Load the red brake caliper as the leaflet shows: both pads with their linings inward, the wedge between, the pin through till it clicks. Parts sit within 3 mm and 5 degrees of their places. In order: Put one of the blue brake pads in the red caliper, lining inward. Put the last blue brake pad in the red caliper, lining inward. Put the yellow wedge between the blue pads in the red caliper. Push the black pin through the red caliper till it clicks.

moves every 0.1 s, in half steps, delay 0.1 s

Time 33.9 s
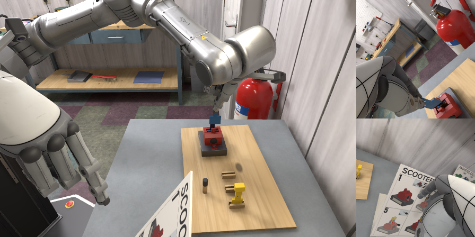C535 R462558301500600500587500451074t509490633i517612634m507547580r489544571e377526255 L524587387476597507502507400000t517458635i518446635m507452568r489454561e468521414

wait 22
Li504519492
hold
hold
hold
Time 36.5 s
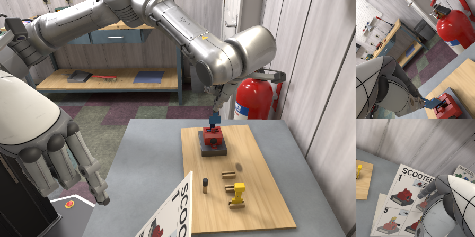C535 R462558301500600500587500451074t509490633i517612634m507547580r489544571e377526255 L524587387476597507502507400000t517458635i518445635m507452568r489454561e468521413

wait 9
L494498503
L494500503500496502500
L494502505500492502500
L492504503500490502500e498510478
L492506503e496502478
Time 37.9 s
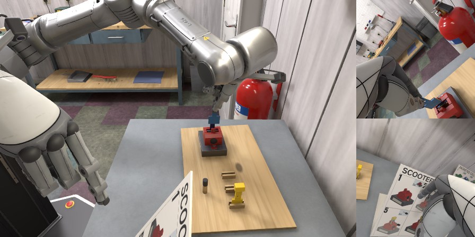C535 R462558301500600500587500451074t509490633i517612634m507547580r489544571e377526255 L523587387475597506505508400000t517458635i518445635m507452568r489454561e469522413

L494506503e500506482
L496510502e500510482
L496510502e500508478
L498510500500500500500
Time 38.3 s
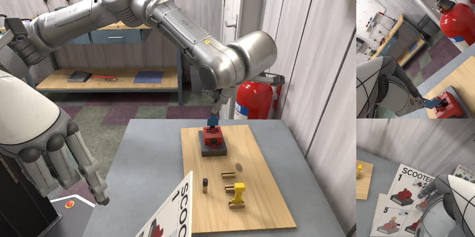C535 R462558301500600500587500451074t509490633i517612634m507547580r489544571e377526255 L523590387474596506507508401000t517458635i518445635m507452568r489454561e468521411

L496508500
L496510502
L496510502
L496510502
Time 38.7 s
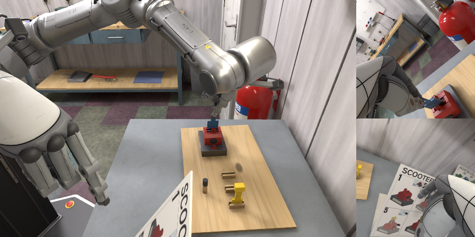C535 R462558301500600500587500451074t509490633i517612634m507547580r489544571e377526255 L522592387474596506507508401000t517458635i518445635m507452568r489454561e468521410

L496510500
L498508500
L498508500
L496508502
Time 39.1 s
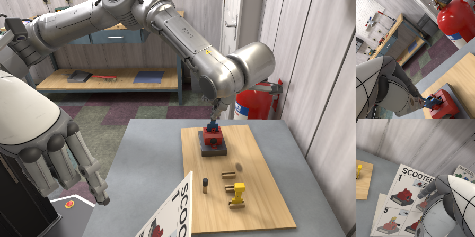C535 R462558301500600500587500451074t509490633i517612634m507547580r489544571e377526255 L523594387474596506507508401000t517458635i518445635m507452568r489454561e468523410

L496510502
L496510502
L496510500
L496510500
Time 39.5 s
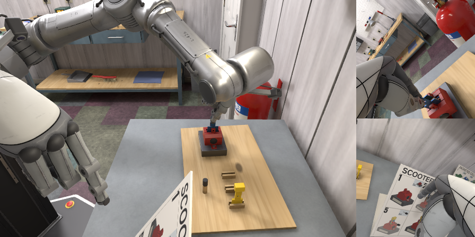C535 R462558301500600500587500451074t509490633i517612634m507547580r489544571e377526255 L522597387474596506507508401000t517458635i518445635m507452568r489454561e469524410

L498510500
L498508502
L496508502
L496506502
